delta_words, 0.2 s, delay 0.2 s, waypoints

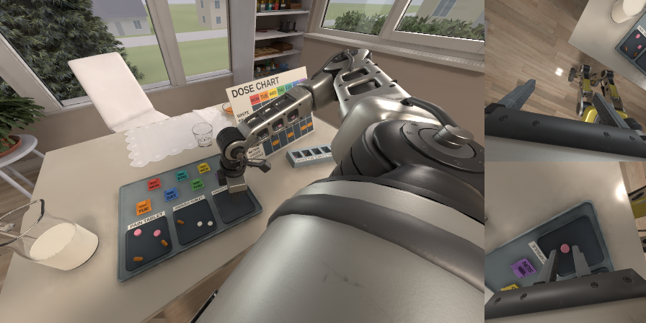R -24 444 286, 0 100 0, 24 0 -97, 28. L -360 127 -210, 0 100 0, 67 0 74, 110. Base. Head -48 46. Camera 1234, 0 72 70, 100 0 0

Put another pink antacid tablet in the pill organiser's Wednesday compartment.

R right 1 down 2 tipaway 0 close 1 L right 0 B500500500
